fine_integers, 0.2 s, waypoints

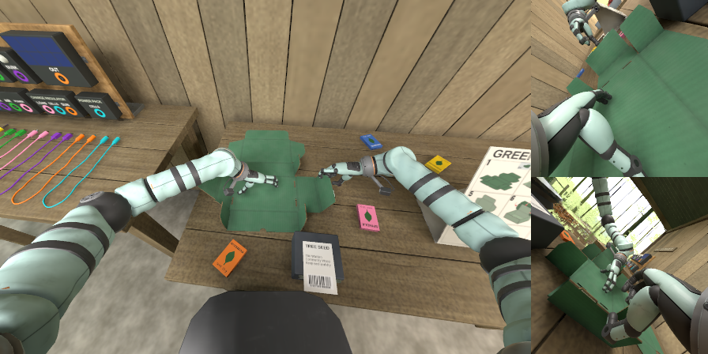R 501 -206 76, 6 49 -87, 11 86 49, 27, tips 13 13 90, 13 68 92, 5 37 63. L 515 26 -2, 2 -2 -100, -23 97 -2, 81, tips 14 31 89, 18 -110 90, 3 -110 91. Base. Head 0 44. Camera 146 -3 559, 61 0 -79, 0 -100 0
50052,-20591,7560,1858,30006,7865,2657,1298,1323,8976,1328,6789,9159,511,3690,6252,51478,2555,-209,-3690,31051,-293,8060,1351,3124,8864,1795,-10969,8962,304,-11043,9080,0,0,0,6,7662

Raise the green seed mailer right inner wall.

50369,-17810,8988,1826,30010,8056,2660,1232,1288,9038,1323,6802,9162,512,3692,6262,51450,2766,-1349,-3695,31207,303,8060,1654,3027,8961,1821,-11046,8975,404,-9943,9780,12,8,1,5,7659
